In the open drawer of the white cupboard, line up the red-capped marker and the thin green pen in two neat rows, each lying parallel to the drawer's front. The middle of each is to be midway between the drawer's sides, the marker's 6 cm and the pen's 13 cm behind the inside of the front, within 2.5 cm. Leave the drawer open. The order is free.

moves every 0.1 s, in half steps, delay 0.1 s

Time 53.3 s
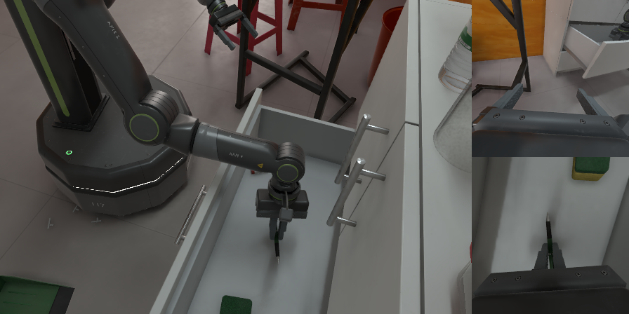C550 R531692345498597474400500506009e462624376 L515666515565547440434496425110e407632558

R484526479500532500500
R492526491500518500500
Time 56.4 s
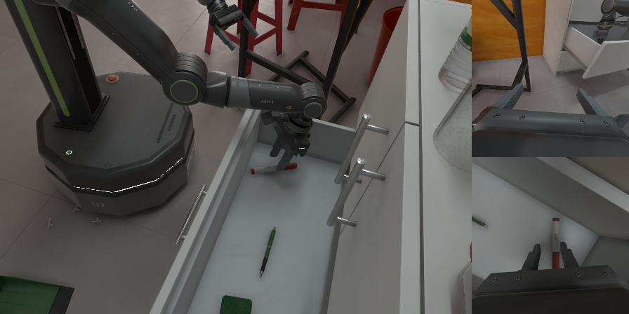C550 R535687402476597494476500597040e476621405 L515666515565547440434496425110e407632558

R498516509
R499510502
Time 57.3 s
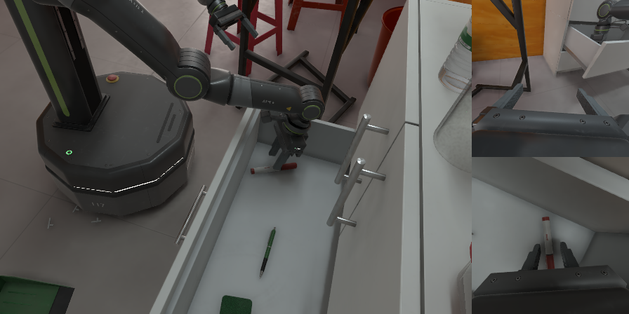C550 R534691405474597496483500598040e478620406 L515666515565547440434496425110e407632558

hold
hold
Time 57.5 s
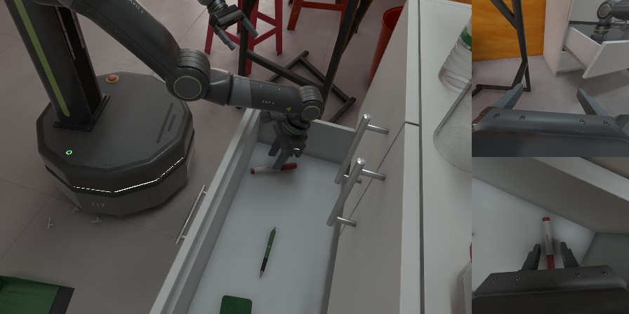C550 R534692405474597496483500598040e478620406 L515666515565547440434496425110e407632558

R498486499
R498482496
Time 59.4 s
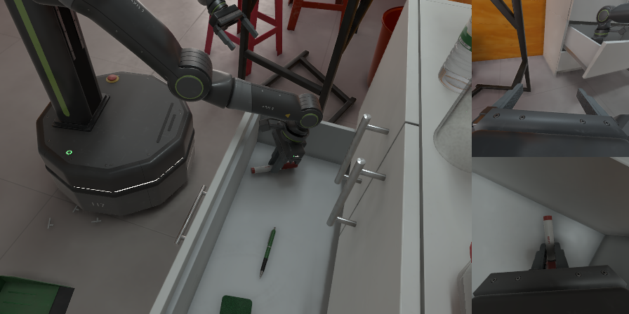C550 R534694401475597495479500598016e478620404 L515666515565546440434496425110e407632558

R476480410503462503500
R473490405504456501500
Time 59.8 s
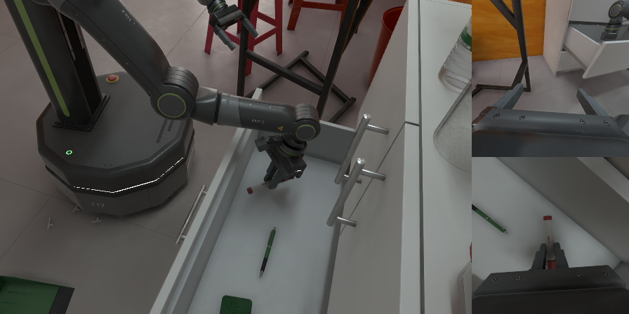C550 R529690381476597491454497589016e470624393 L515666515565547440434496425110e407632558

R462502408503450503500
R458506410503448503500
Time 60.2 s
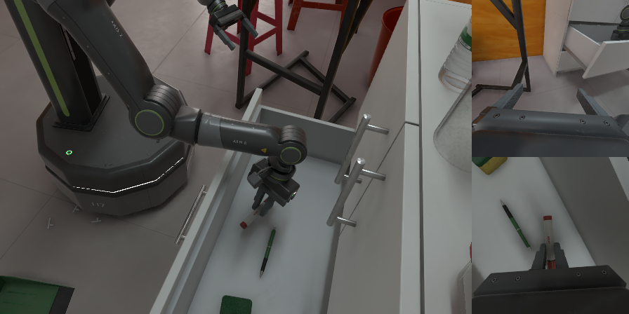C550 R521690361479596484424494564016e461627382 L515666515565547440434496425110e407632558

R465518439500458503500
R472524456500468503500
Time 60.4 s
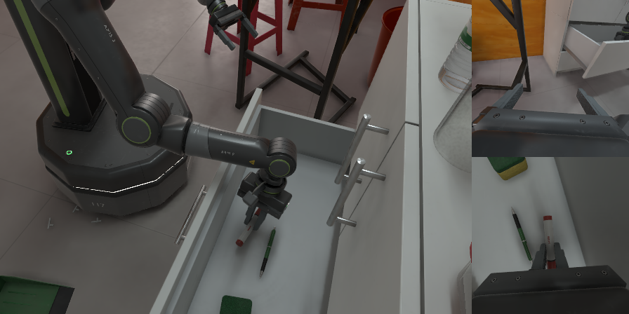C550 R516692352481596481413493549016e456628378 L515666515565547440434496425110e407632558

R479526469502478501500
R487522484500488500500
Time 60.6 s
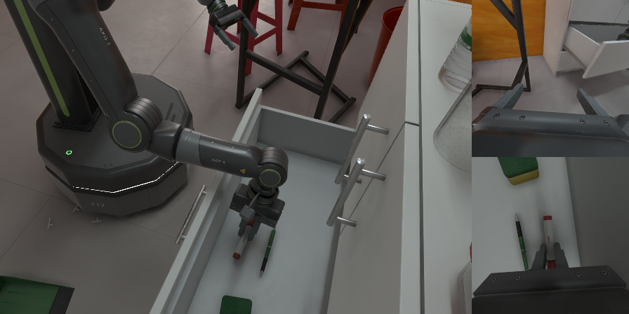C550 R513695347483596479408491537016e453629375 L515666515565547440434496425110e407632558

R494516495
R497508500
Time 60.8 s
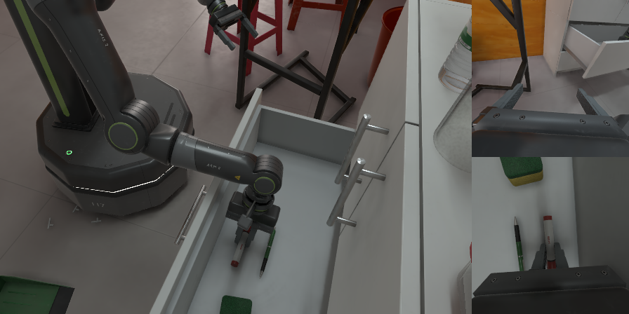C550 R511697345484596478406491532016e451629375 L515666515565547440434496425110e408632558

hold
hold
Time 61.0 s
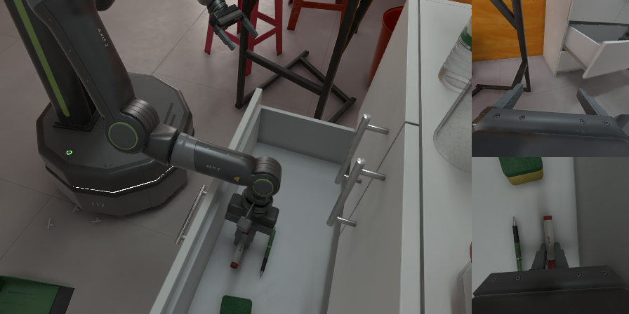C550 R511698345484596478406491532016e451629375 L515666515565547440434496425110e408632558

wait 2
R500500503
hold
R500500503
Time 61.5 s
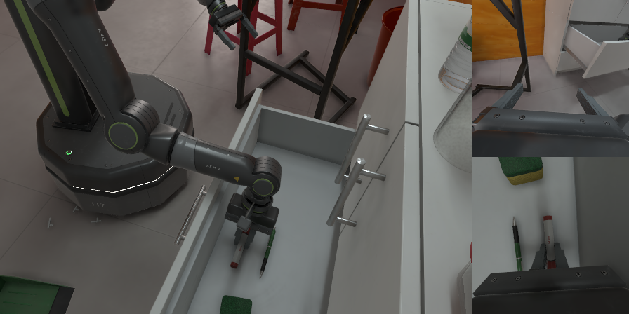C550 R511698345484596478406491532016e451629375 L515666515565547440434496425110e408632558

hold
hold
R499500502500500500514
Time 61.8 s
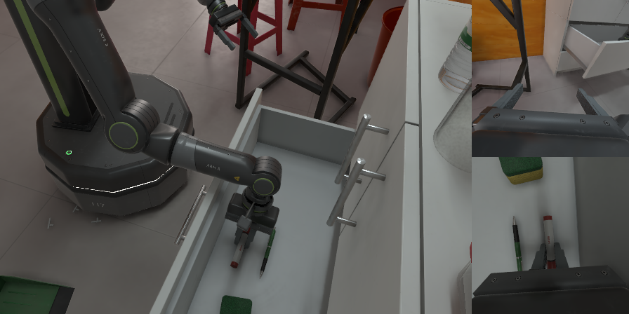C550 R511698345484596478406491532016e452629375 L515666515565547440434496425110e408632558

hold
hold
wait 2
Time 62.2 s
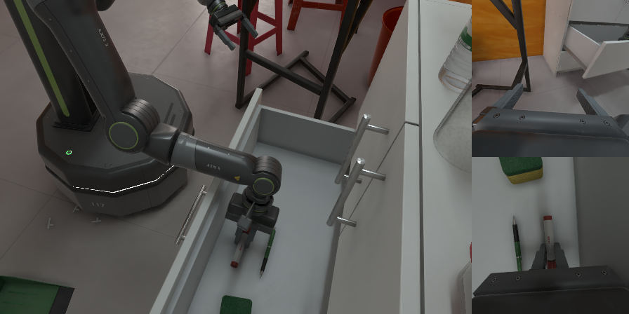C550 R511699345483596478406491532020e452629375 L515666515565547440434496425110e408632558

hold
R500490500
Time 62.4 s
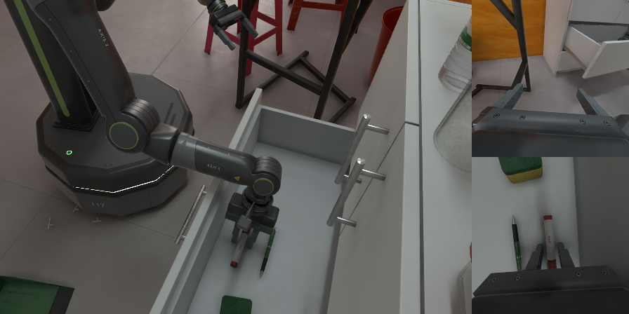C550 R511699345483596478406491532030e452629375 L515666515565547440434496425110e408632558

R501478498
R503458497
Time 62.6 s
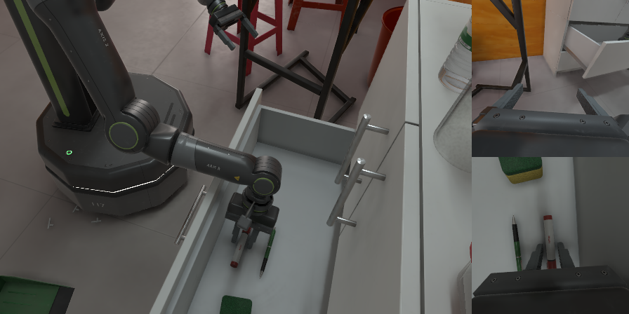C550 R511698345483596478406491532030e451629375 L515666515565547440434496425110e407632558

R504434498501500498500
R510420498499500492540
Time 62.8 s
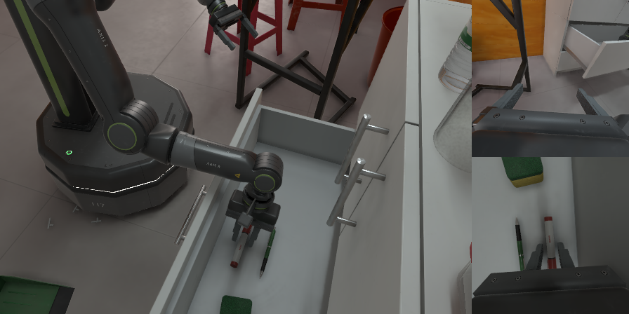C550 R512694345484596478406491532030e451629374 L515666515565547440434496425110e408632558

R516414493495498481540
R518416494493496471540
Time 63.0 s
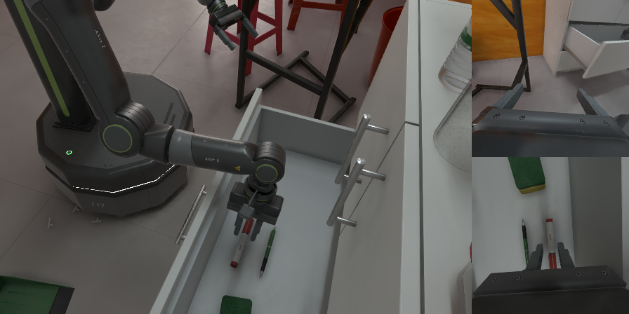C550 R513685345486596477405494532030e449629372 L515666515565547440434496425110e408632558

R516420493491494464540
R514422496489494457540
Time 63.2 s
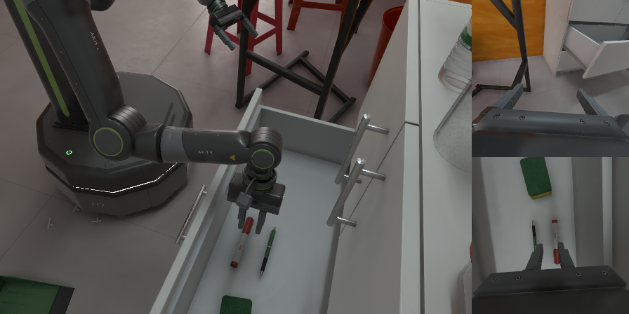C550 R515675344498597475405506530034e445629369 L515666515565547440434496425110e408632558

R510420498488494451532
R504418498488492449500
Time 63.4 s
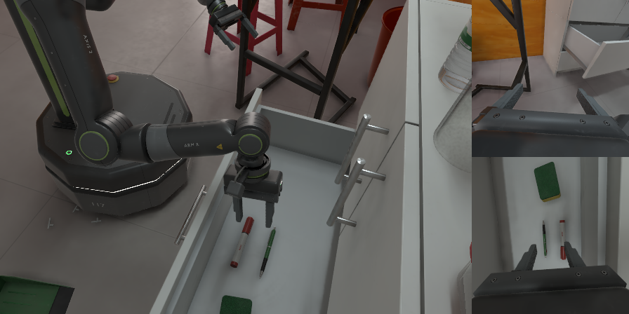C550 R517667343514595471406522528062e438630366 L515666515565547440434496425110e408632558

R500418500487492447500
R497422503487494453500
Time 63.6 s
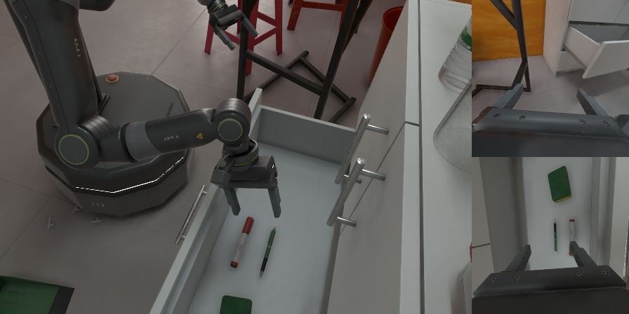C550 R517658343533589467412541523080e429629362 L515666515565547440434496425110e408632558

R493428505489494460500
R492442504492496472500
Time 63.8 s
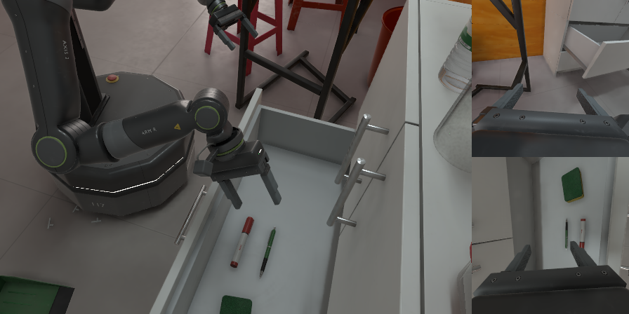C550 R517649344549579464420558519080e421629360 L515666515565546440434496425110e408632558

R493462502496498486500
R499478502
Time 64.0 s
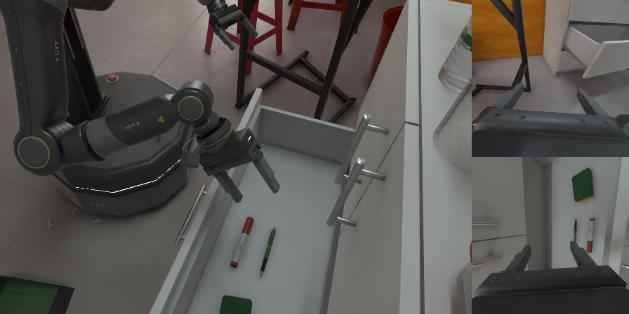C550 R516642344558572462427567516080e416627357 L515666515565547440434496425110e408632558

hold
hold
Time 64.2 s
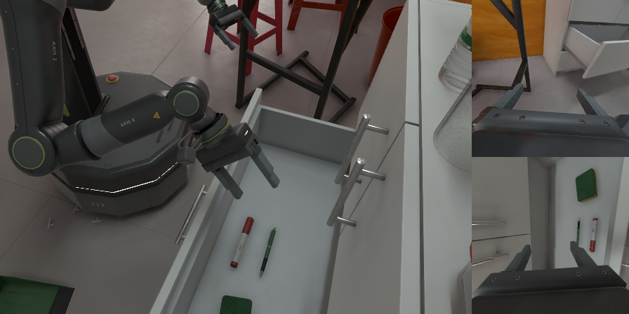C550 R516640344560571462428568515080e415626356 L515666515565547440434496425110e408632558

hold
hold
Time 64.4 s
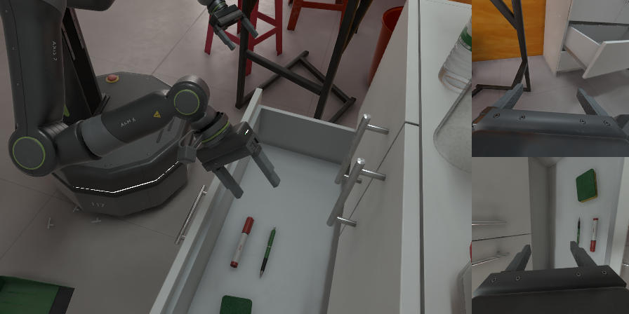C550 R516640344560571462428568515080e415626356 L515666515565547440434496425110e408632558

hold
hold
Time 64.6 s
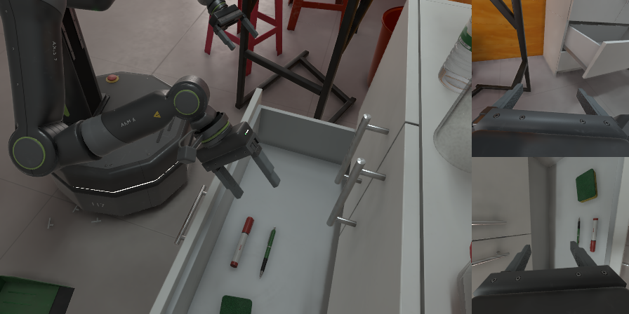C550 R516640344560571462428568515080e415626356 L515666515565547440434496425110e408632558

hold
hold
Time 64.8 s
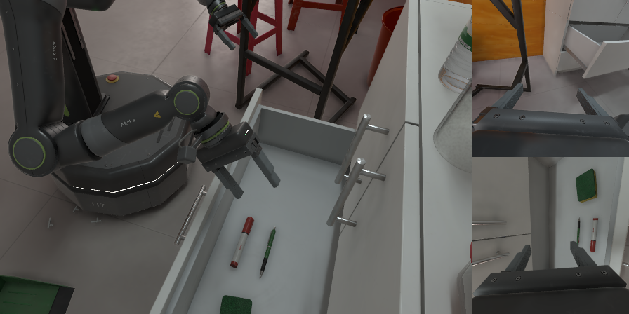C550 R516640344560571462428568515080e415626356 L515666515565547440434496425110e408632558

hold
hold
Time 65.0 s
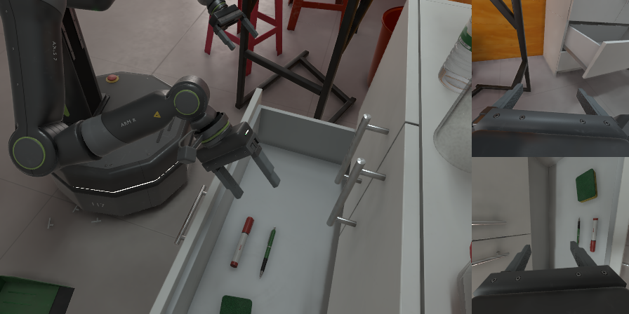C550 R516640344560571462428568515080e415626356 L515666515565547440434496425110e408632558

done
